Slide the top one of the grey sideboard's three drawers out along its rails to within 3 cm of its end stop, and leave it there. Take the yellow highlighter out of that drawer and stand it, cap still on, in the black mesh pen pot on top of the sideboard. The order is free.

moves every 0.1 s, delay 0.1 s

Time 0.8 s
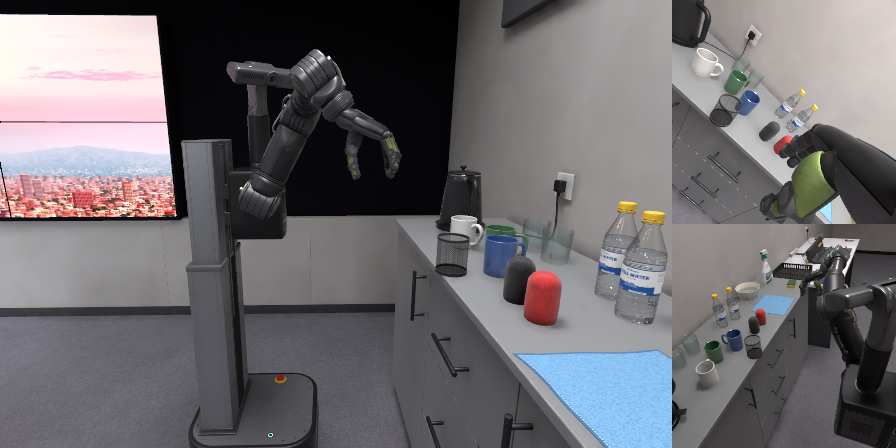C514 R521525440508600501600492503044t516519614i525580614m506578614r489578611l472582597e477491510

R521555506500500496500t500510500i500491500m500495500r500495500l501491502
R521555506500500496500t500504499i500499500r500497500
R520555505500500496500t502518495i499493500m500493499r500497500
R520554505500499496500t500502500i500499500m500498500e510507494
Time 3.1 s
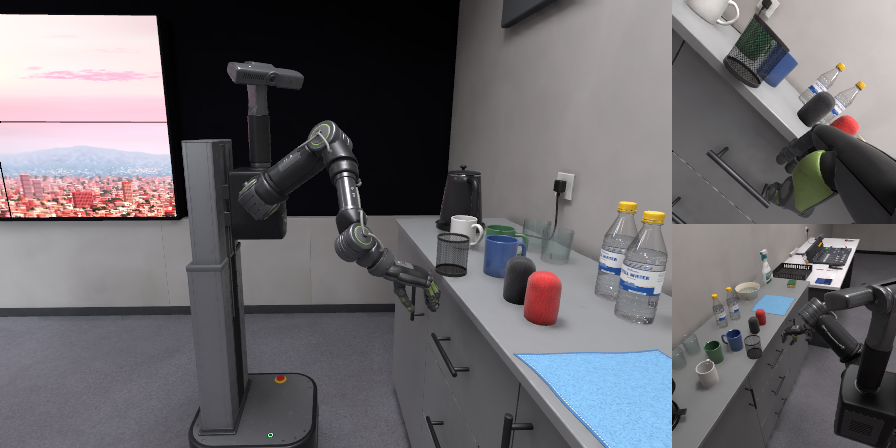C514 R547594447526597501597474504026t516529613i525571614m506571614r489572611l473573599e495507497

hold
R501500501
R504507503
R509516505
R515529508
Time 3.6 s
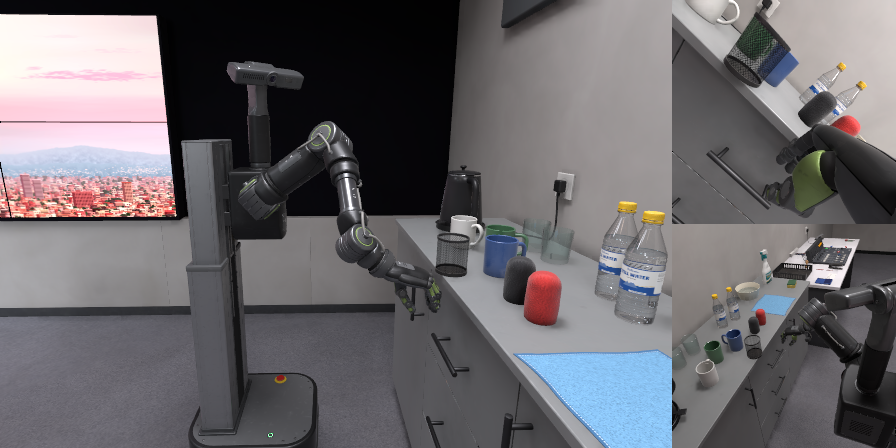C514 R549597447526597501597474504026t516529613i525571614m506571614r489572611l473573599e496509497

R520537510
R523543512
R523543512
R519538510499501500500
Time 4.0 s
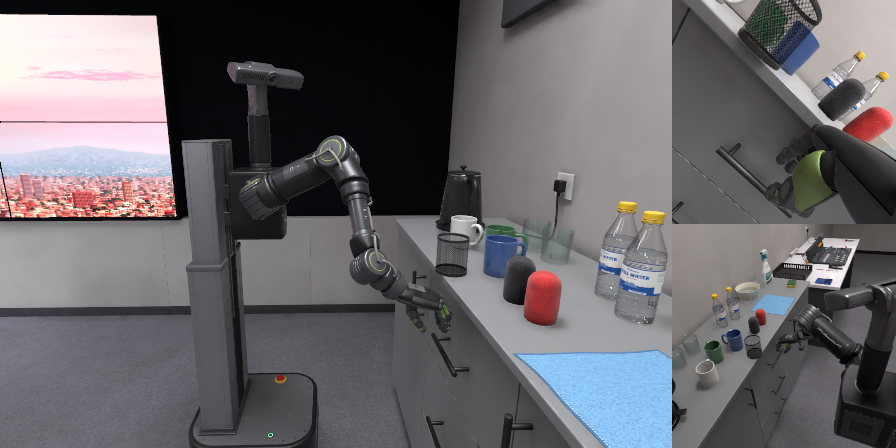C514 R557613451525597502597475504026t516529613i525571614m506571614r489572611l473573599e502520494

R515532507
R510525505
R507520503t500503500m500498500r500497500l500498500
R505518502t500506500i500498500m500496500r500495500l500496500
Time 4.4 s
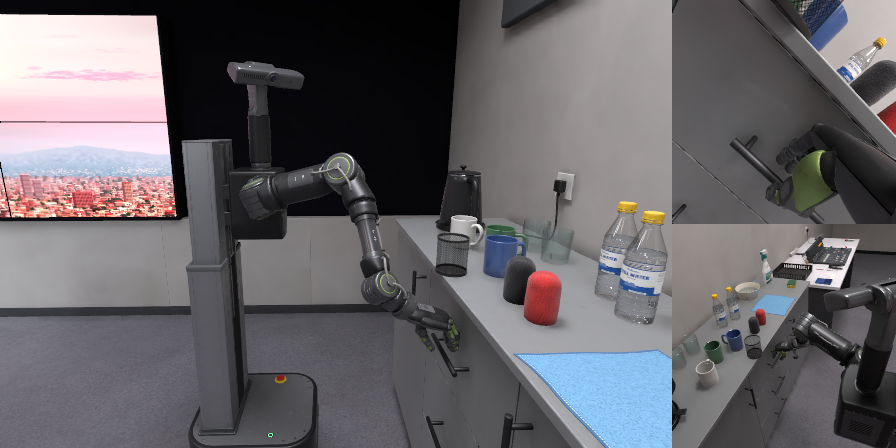C514 R562625453525597501597475503026t516529613i525571614m506571614r489571611l473573599e505528492

R504515501m500496500r500495500
R502509501t500505500i500497500m500496500r500494500l500499500
R501503500t500505500i500496500m500496500r500494500
Rt500505500i500495499m500496500r500494500
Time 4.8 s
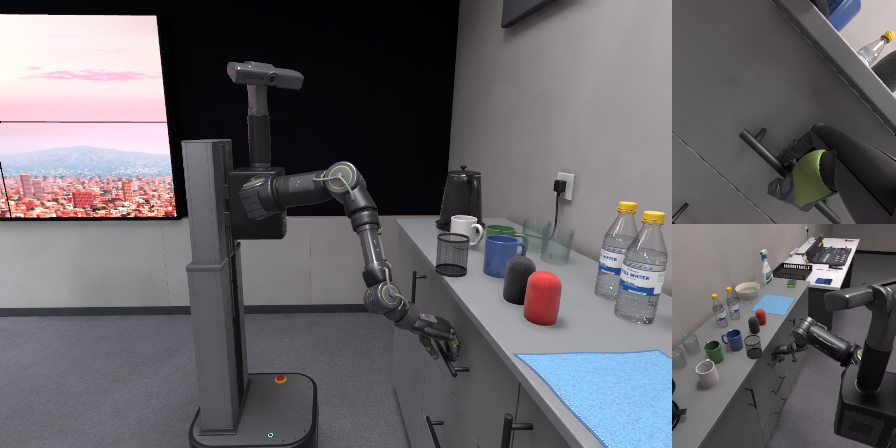C514 R564629453525597501597474503015t516535614i525568614m506566614r489565612l472570599e505532491

Rt500505500m500496500r500494500l500505500
Rt500506500m500495500r500494500
Rt500505500m500496500r500494500l500503500
Rt500505499i500501500m500495500l500501500
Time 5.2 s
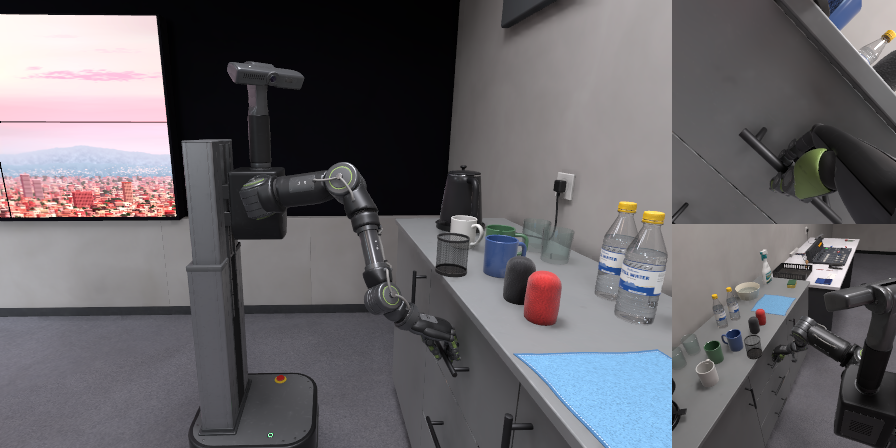C514 R564629453525597501597475503006t516540614i525565613m506560614r489559612l472575599e505532491

R496499501t500500499m500495500r500499499
R487499501i500502501m500495500
R475499500t501509498i500504501m500499499r500501499
R460499499t503526490i499494499m499494496l500499500
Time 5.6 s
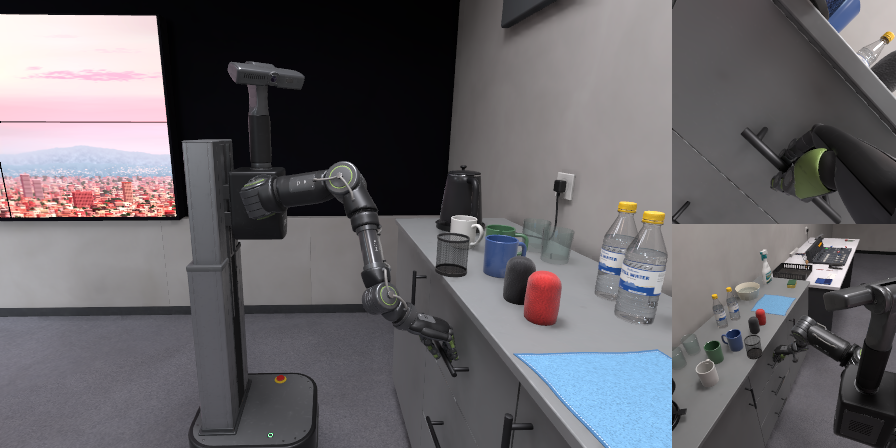C514 R561629453526597501597474504006t516542613i525568613m507562616r489564613l472575599e505531491

R448499499500501502500t507539478i499483496m499486493r500493498l500498500
R440499499t508538472i498477493m499482491r500488496e497492497
R442498499i498479494m499483492r500487496l500501500
R445498499500500501500t509537473l500502500
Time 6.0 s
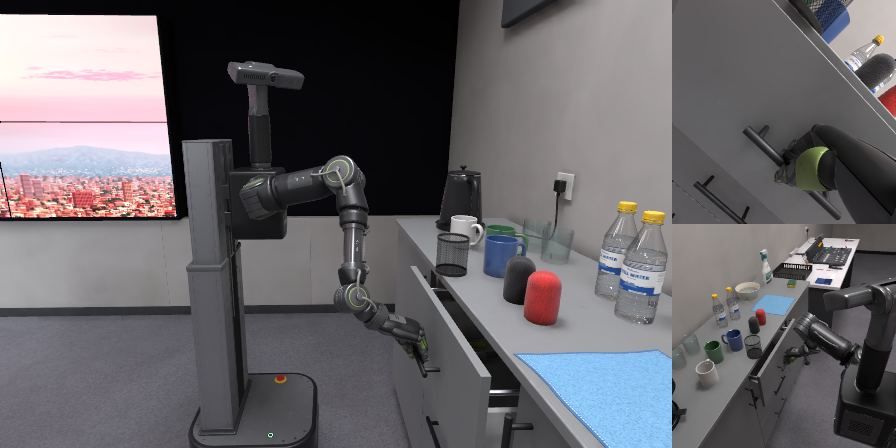C514 R540630453524597501597476503000t515550611i524566613m509560615r489564612l472573599e504528490

R445497499r500490497
R444497499500500501500l500499500
R443498499499500501500
R444498499499500501500
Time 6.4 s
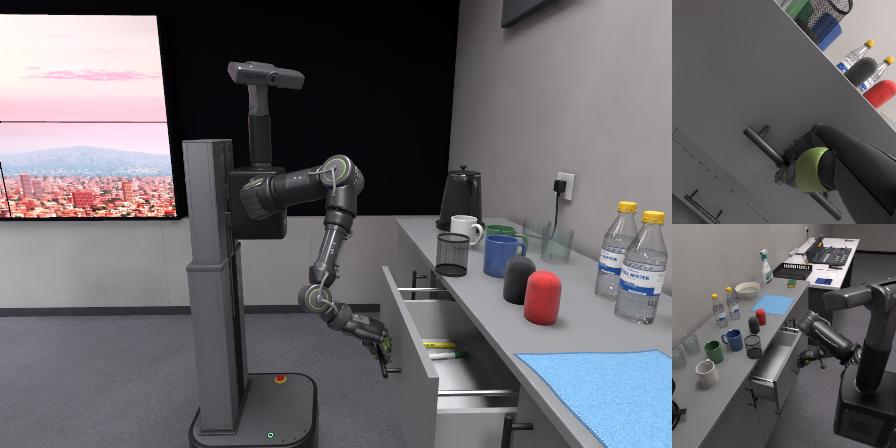C514 R519630452523597501597477504000t515550611i524566613m509560615r489564612l472574599e502528485

R444498499500500502500
R444498499t511538472l500501500
R443498499
R444498499500501501500
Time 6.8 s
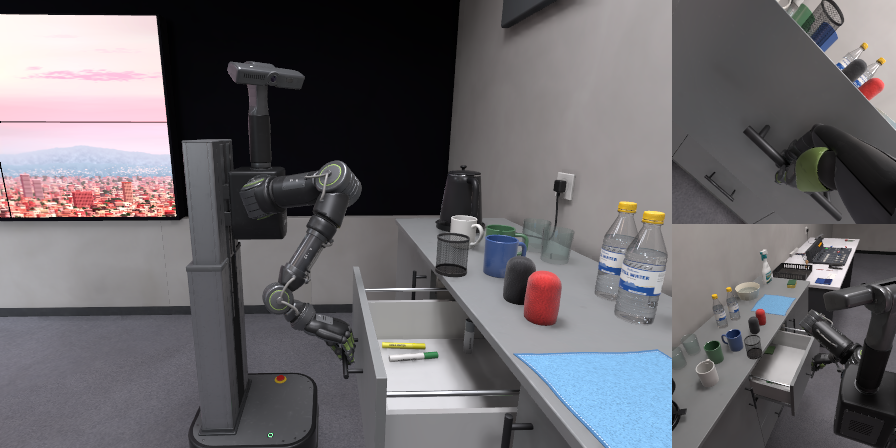C514 R498630451521598501598479504000t515549611i524566613m509560615r489564612l472574599e500533477

R446498499
R451498499499500501500
R459498499499500501500
R470498500
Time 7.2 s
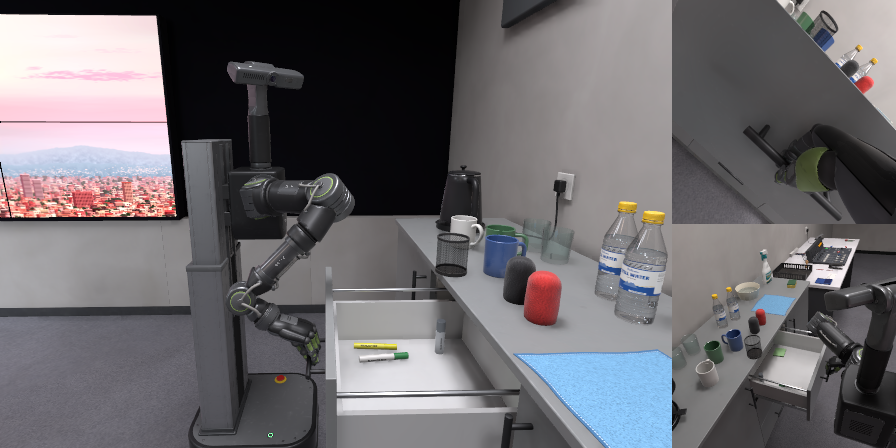C514 R479630451520598501598480504000t516549611i524566613m509560615r489564612l472574599e495539469

R478498500
R483498500
R486497500500500501500
R491497500
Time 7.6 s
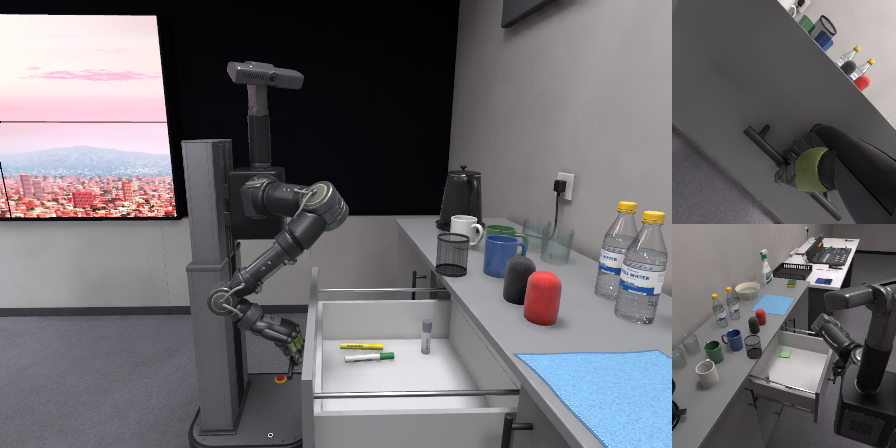C514 R472630450520598501598480504000t516549611i524566613m509560615r489564612l472574599e492542465

hold
hold
Rt510534478i499485496m496485494r500491497l500499500
Rt504515493i500493499m498494498r500496499
R500498501t499500500i500499500m501500500r500501500l500501500
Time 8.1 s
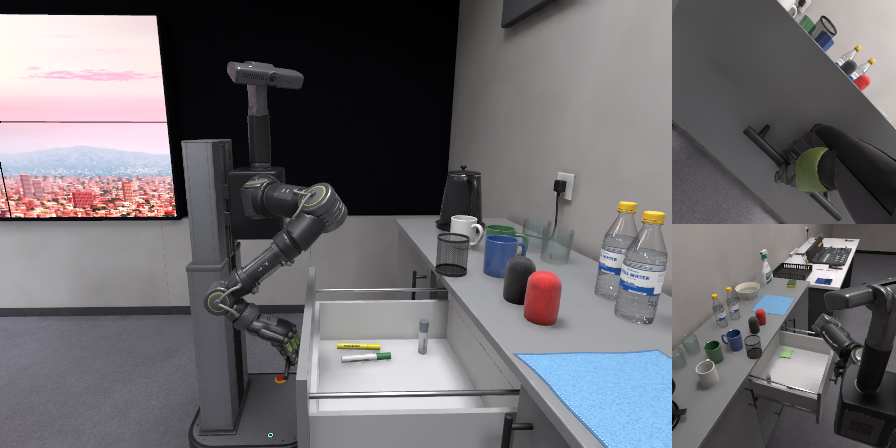C514 R471630450519598501598481504000t516549612i524566613m506560615r489564612l472574599e492543465

Rt500499500i500501500m503501500l500502500
Rt500499499m502501499r500502500l500503500
Rt500499499i500501500m501502499r500502500l500503499
Rt500496499i500503500m501505499r500505500l500505499
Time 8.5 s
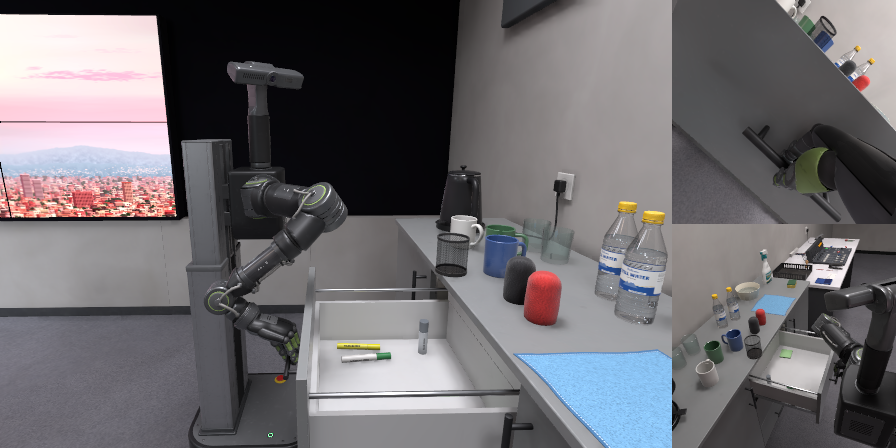C514 R471629450520598501598480504003t516546612i524568614m509562615r489566612l472576599e492543465

Rt500483500i500512500m500511499r500508499l500509498
Rt501481501i500515500m499513499
Rt500486501i501516499m498507500r500504499l500505499
Rt500494501i501506500m498502500r500501500l499500500
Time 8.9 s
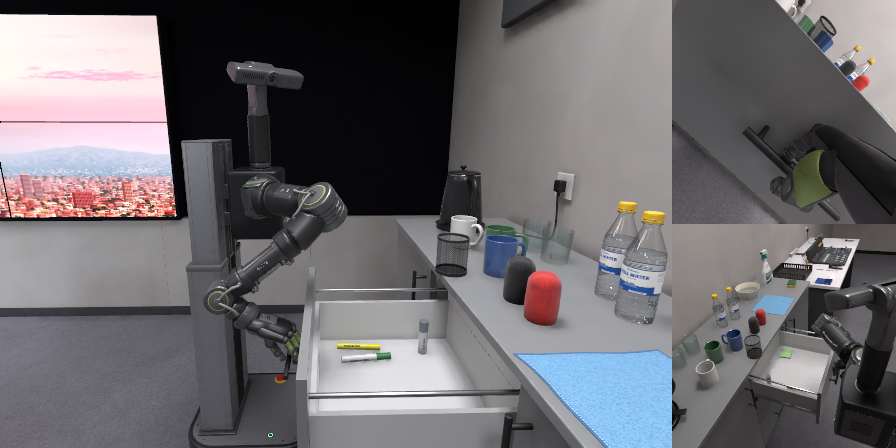C514 R471629450519598501598481503028t516531612i524578614m509574614r489573611l472584597e492543465

Ri501498500m499498501l500498501
Ri500495500m499498500l500497501
Ri500495500m499499500l501496501
Ri500496500l501496501
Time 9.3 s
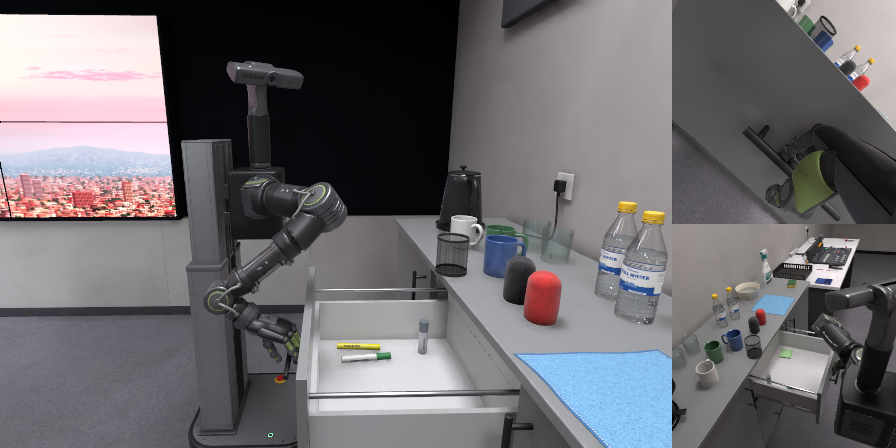C514 R471629450519598501598480503031t516528613i525577614m507573614r489574612l472581598e492543465

Ri500496500l500496501
Ri500496500l500496501
Rl500496501
Ri500499500
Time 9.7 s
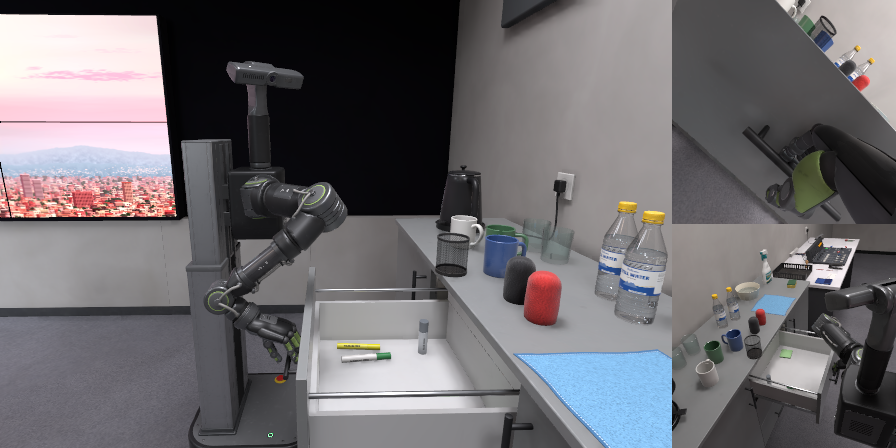C514 R471629450519598501598480503028t516528613i525573614m506573614r489574612l472575599e492543465

hold
hold
R498490500e499495500
R496480500e500485501
R495472501500498500500e497476500
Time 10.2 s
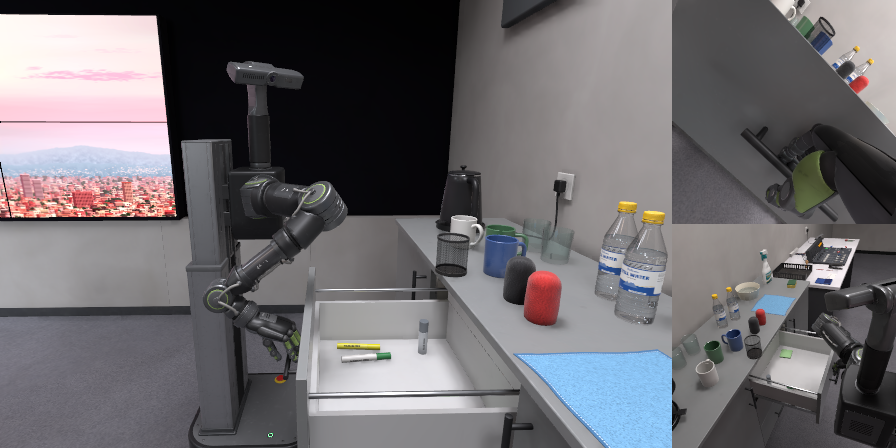C514 R470626450519598501598481503028t516528613i525573614m506573614r489574612l472575599e492540465

R495467503500496499500e496472501
R496461505500492498500e494468503
R496454507500488497500e494465507
R497448508501484497500e493461511
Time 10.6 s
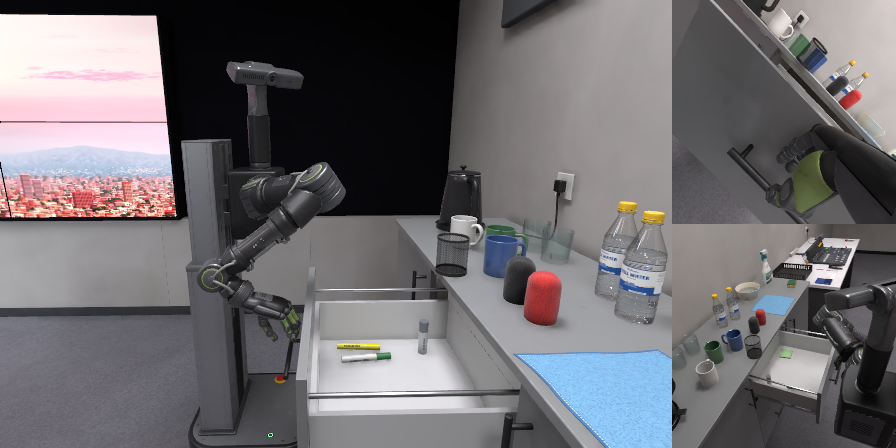C514 R468611452521598502597479513028t516528613i525573614m506573614r489574612l472575599e490527467

R497445509501482497500e493460515
R502449511501481497500e493461520
R508456512500480497500e494463525
R519468514499480498500e494465530
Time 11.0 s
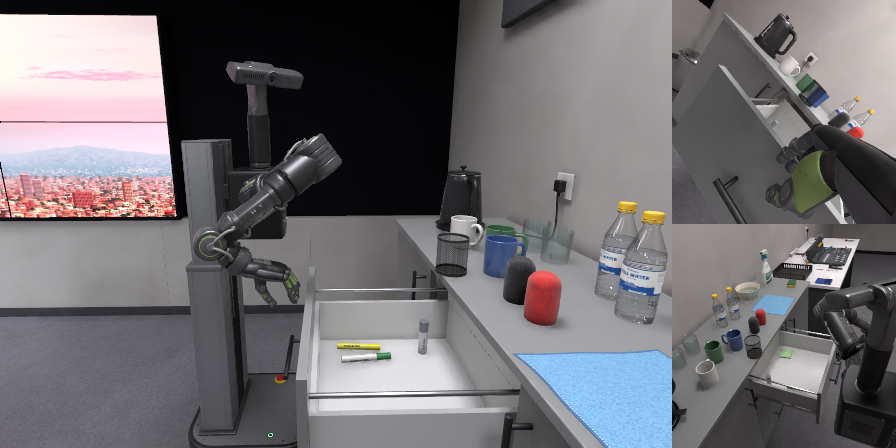C514 R469591456524597509589475537028t516528613i525573614m506573614r489574612l472575599e488512475

R530479517498480498500e493466534
R541492519498480499500e496474535
R548502520497481500500e504486534
R551509521496481501500e511497532
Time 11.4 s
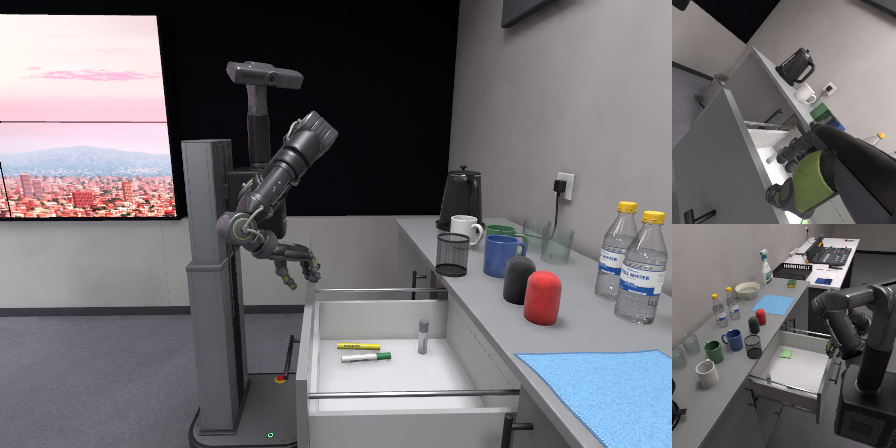C514 R484586463522597512576475561028t516528613i525573614m506573614r489574612l472575599e487501489

R551514522496481501500e513503527
R548519522496481501500
R545524522496481501500
R542530522496481502500
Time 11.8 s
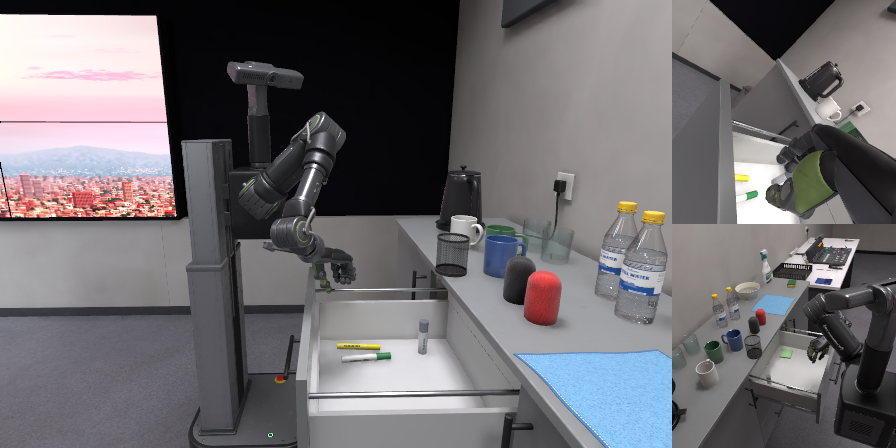C514 R503594471516598511557481580028t516528613i525573614m506573614r489574612l472575599e493504499

R539535522495482502500
R535539522495482503500
R531543522495482503500
R529545522495482504500
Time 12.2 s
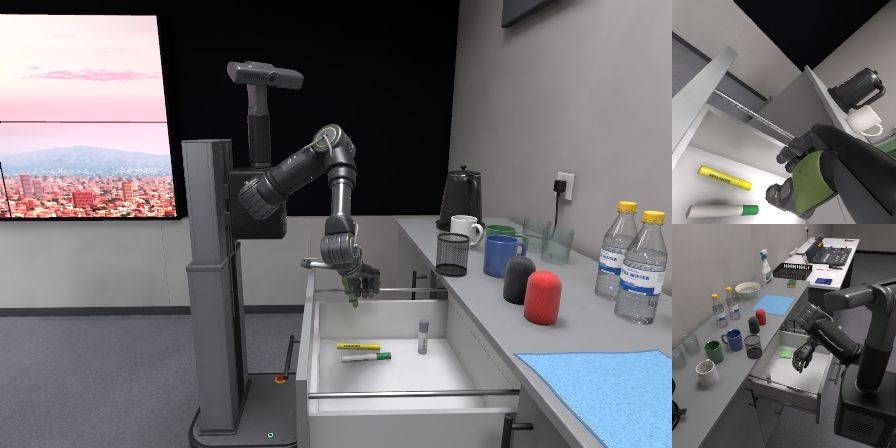C514 R517609480509599508535489593028t516528613i525573614m506573614r489574612l472575599e500513503

R528547521494483504500
R525544520494484504500
R522539519495485503500
R517530515496488502500
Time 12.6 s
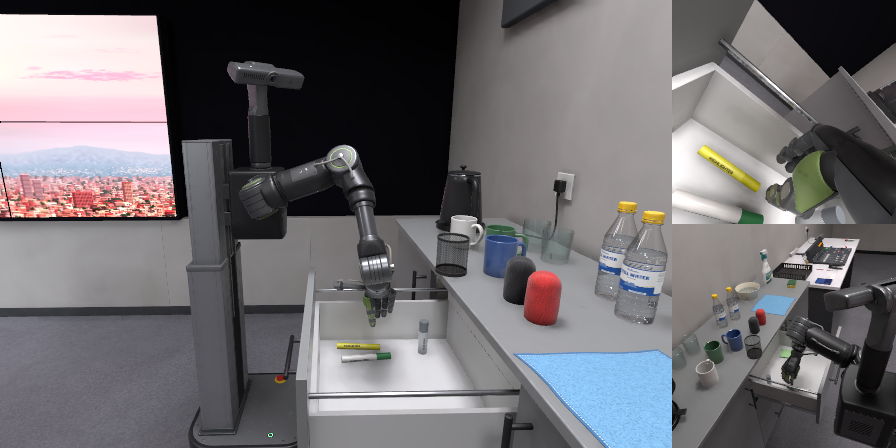C514 R527627487502600502513498599028t516528613i525573614m506573614r489574612l472575599e506526507

R512521511497492501500
R506511506499496501500
hold
hold
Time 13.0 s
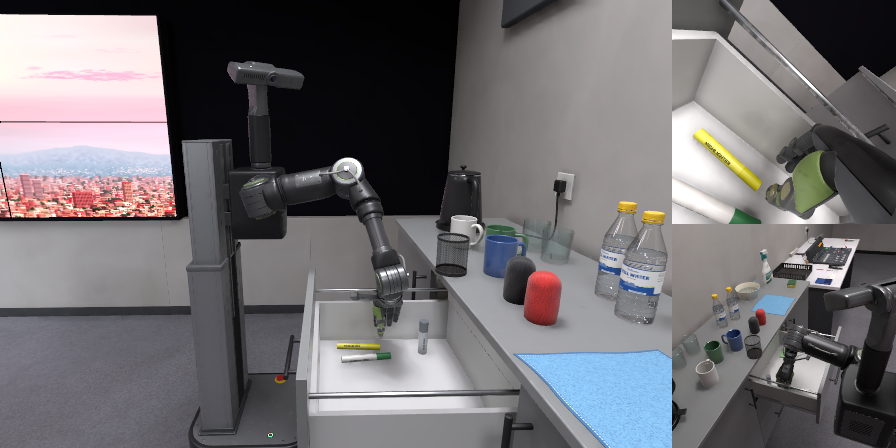C514 R530633490499600500505500600028t516528613i525573614m506573614r489574612l472575599e508531509

hold
hold
R497506501
R494514502
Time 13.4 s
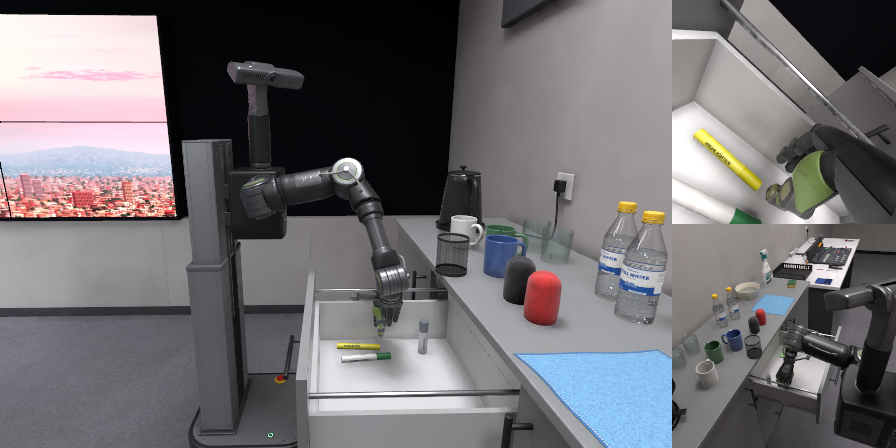C514 R530633490500600500506500600028t516528613i525573614m506573614r489574612l472575599e508532508

R491522503500499499500
R491524503
R492522502499499500500
R495518502
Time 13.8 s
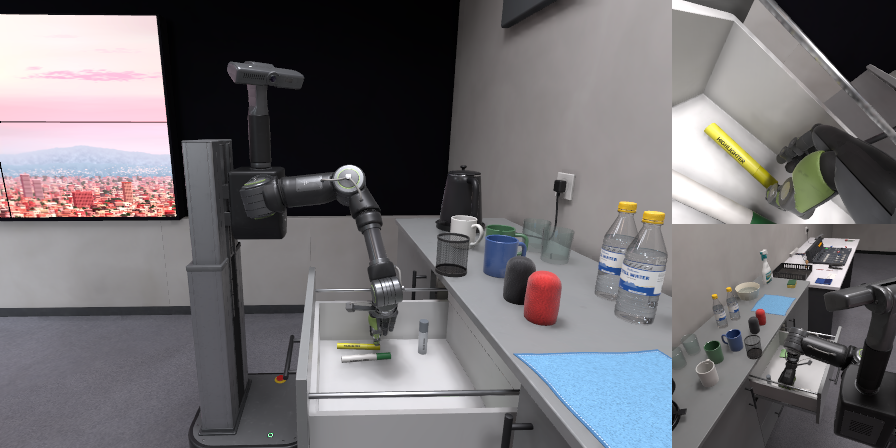C514 R527642491500600500505500600028t516528613i525573614m506573614r489574612l472575599e509537507

R497514501
R498512501
R499507501
hold
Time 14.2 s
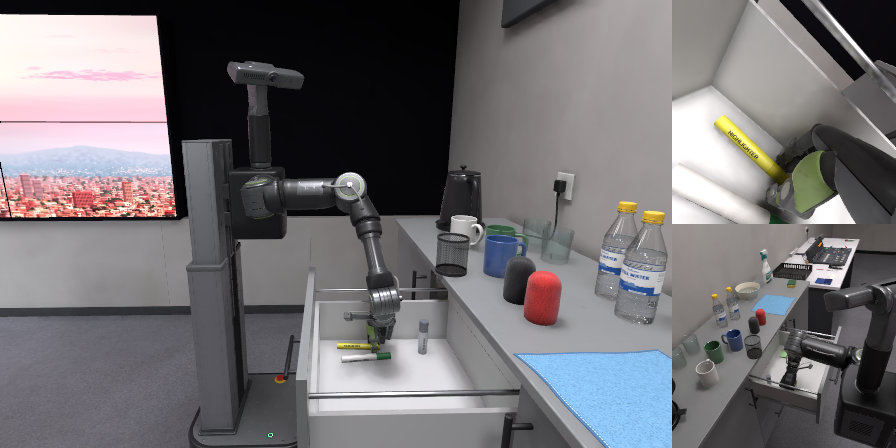C514 R526647491500600500504500600028t516528613i525573614m506573614r489574612l472575599e509541506

Rt500501500i500502500
Rt501506499i500499500m500499500
Rt501512497i500497500m500497500
Rt502514496i499495500m500497499r500495500l500496500
Rt501511496i499495499m500496499r500494500l500495501
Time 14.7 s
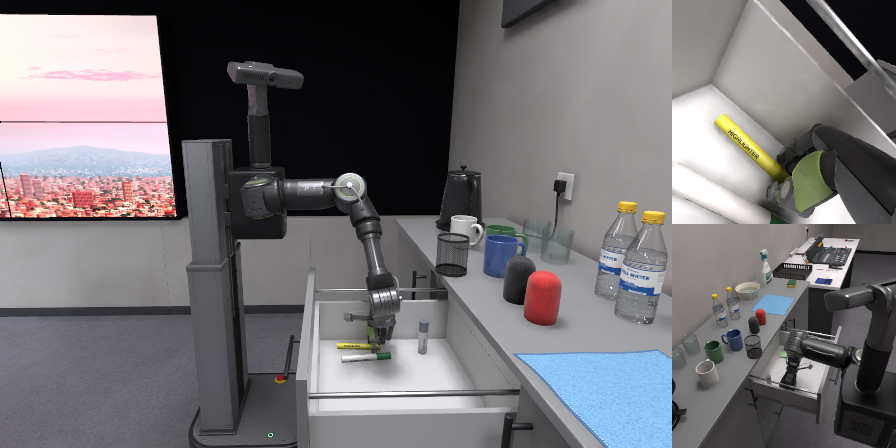C514 R526647491500600500504500600020t517535612i525572614m506571614r489574612l472574599e509541506

Rt501507498i500495499m500496499r500494500l500495500
Rl500497500
R500494500
R500485500
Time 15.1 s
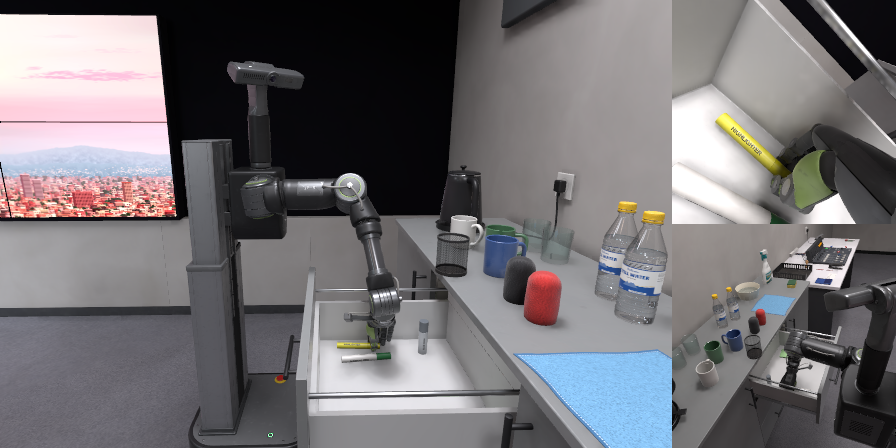C514 R526647491500600500504500600014t517539611i525569613m506569614r489567612l472568599e509541506

R501475500500500498500
R503467499500499497500
R507460497500499494500
R512454494500499490500
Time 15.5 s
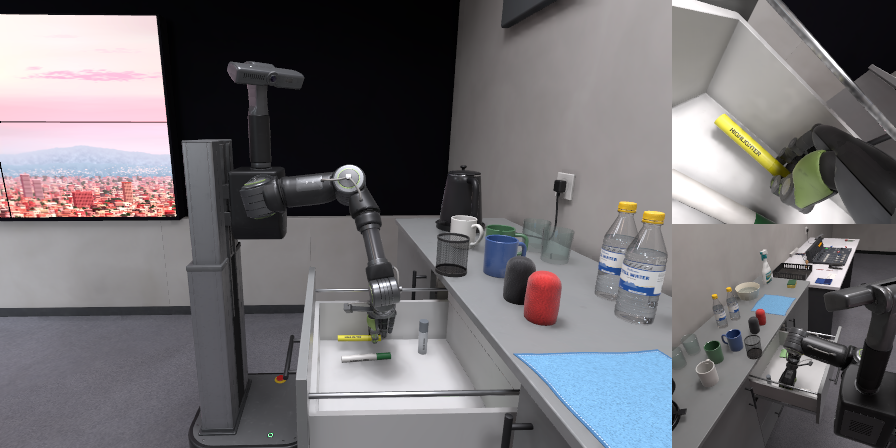C514 R527637491503600500504500600014t517539611i525569613m506569614r489567612l472568599e508531509

R516449491500499487500t500506498r500499500
R518447489500498485500
R519448490500498484500l500499500
R520447491500499483500t501506498
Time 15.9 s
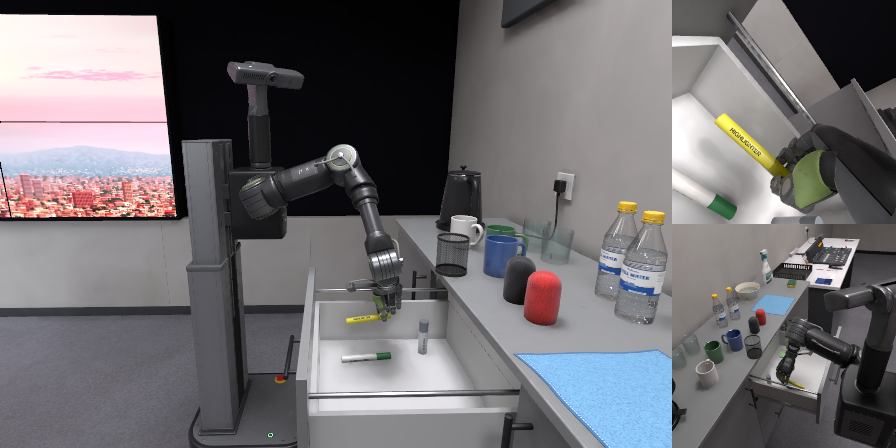C514 R534617487521598500502500600014t517539611i525569613m506569614r489566612l472568599e503517509

R520447492499499484500
R520447494500498483500m500497500
R520447496500498482500
R520447499501498482500
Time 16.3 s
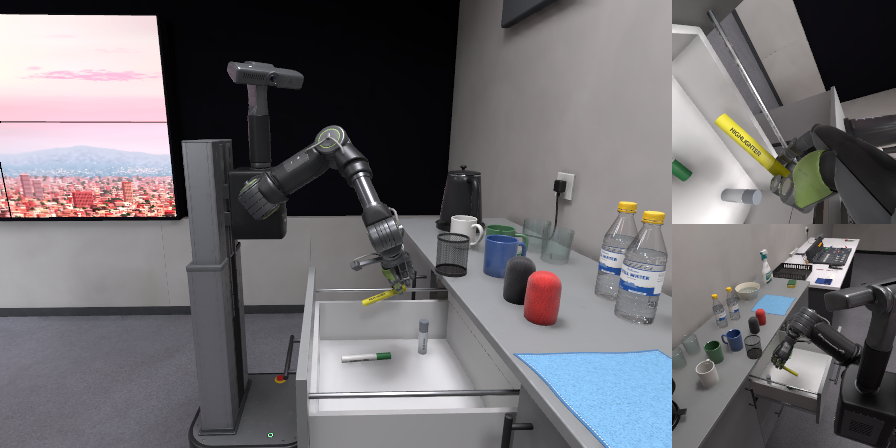C514 R543596484544590500500500600014t517539611i525569613m507570614r489566612l472568599e496507510

R521447501500497482500i499496500m500496499
R521447504501497481500
R522447505501497480500t501506498
R521448506501497480500t501507498i500495499m500495499r500498500l500498500
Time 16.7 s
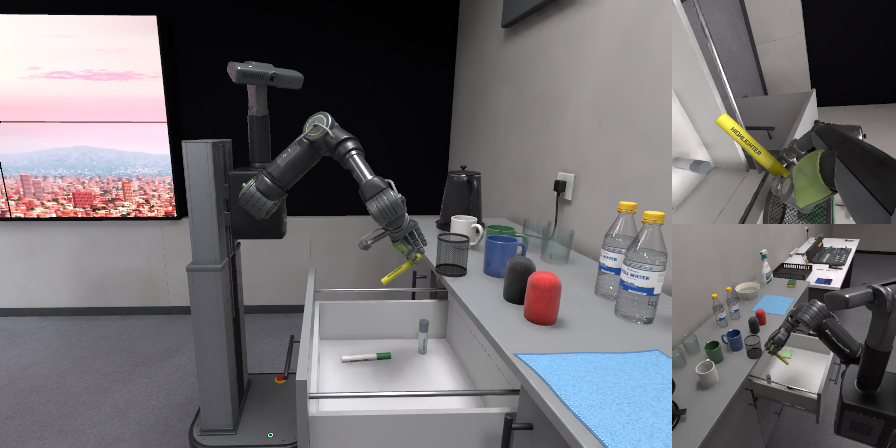C514 R553574484565576503496499600013t517539611i524569614m507569614r489566612l472568599e489499511

R521449506501497481500t501508497
R522448506501498481500
R523448506501498480500t501509497
R523449506501497480500
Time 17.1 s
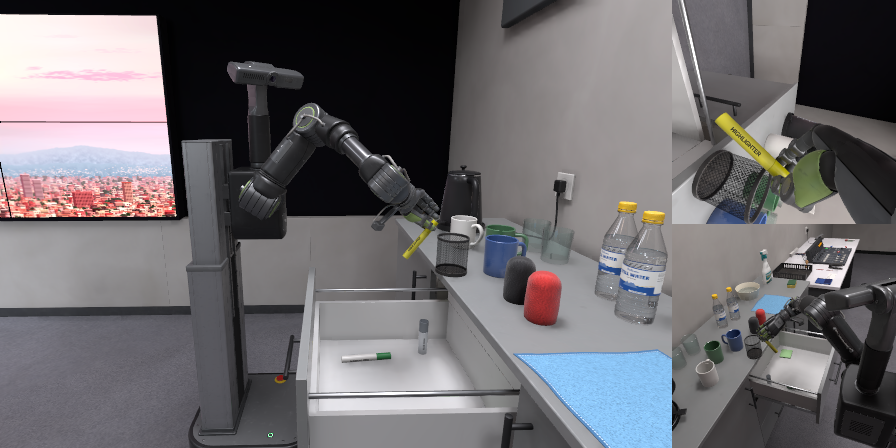C514 R562553486583556507492499600013t517539611i525568613m507569614r489564612l472566599e483494510

R525455505501497481500
R528464505501497482500
R528477504501498484500
R525490503501499488500
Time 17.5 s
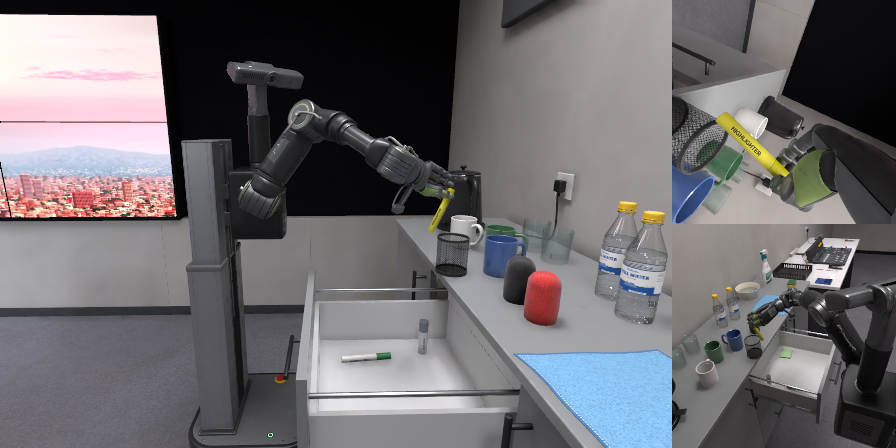C514 R573536488594533511488500599013t517539611i525568613m507569614r489564612l472566599e483494507

R517498502501500493500
R507501502
R501500501
R498499501500500499500
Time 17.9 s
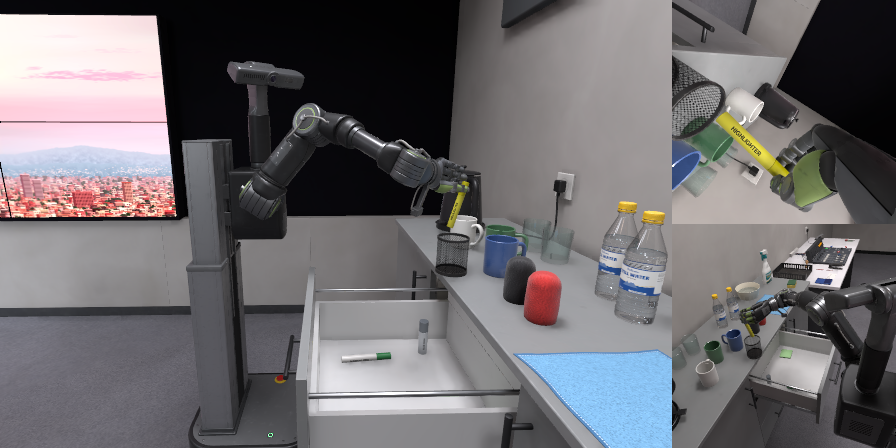C514 R579535489596525512488500599013t517539611i525568613m507569614r489564612l472566599e485496505

hold
R499499501
R500501501
R500508498
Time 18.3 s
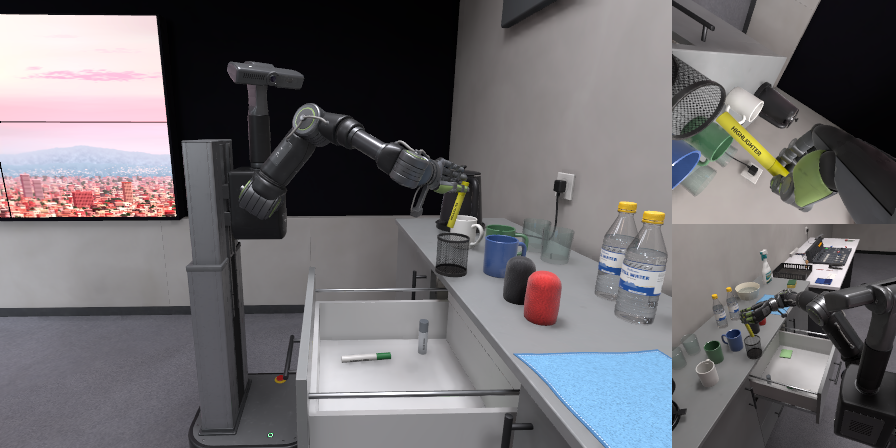C514 R579535489596524512488500599013t517539611i525568613m507569614r489564612l472566599e485496505

R499518494
R498529494
R497537497
R496541500
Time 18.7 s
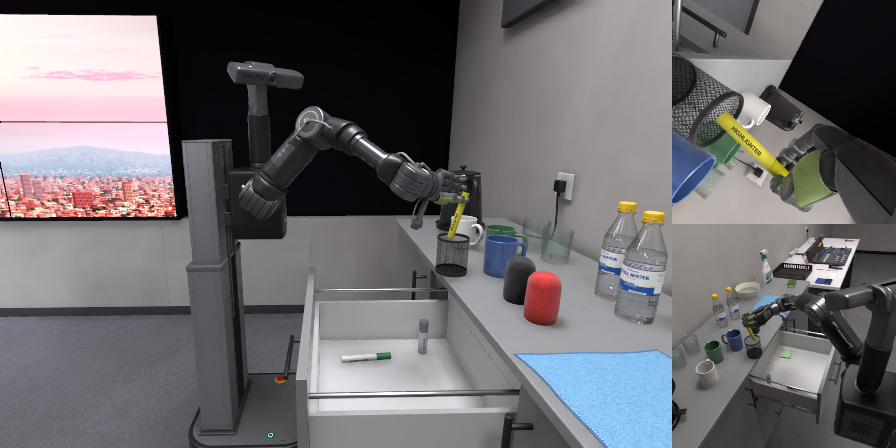C514 R579546486596524512487500599013t517539611i525568613m507569614r489564612l472566599e489499502

R496539501
R497531501
R498522501
R498516501
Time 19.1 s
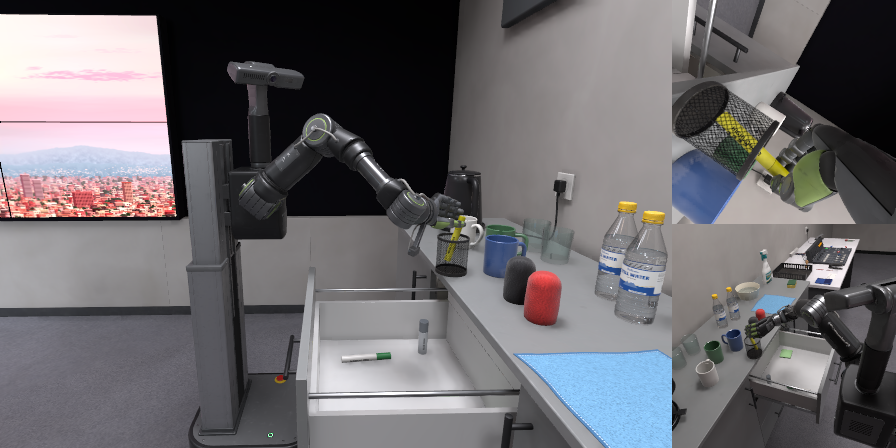C514 R578559486596524512488500599013t517539611i525568613m507569614r489564612l472566599e492503500

R498512501
R499507501
R499502501
hold
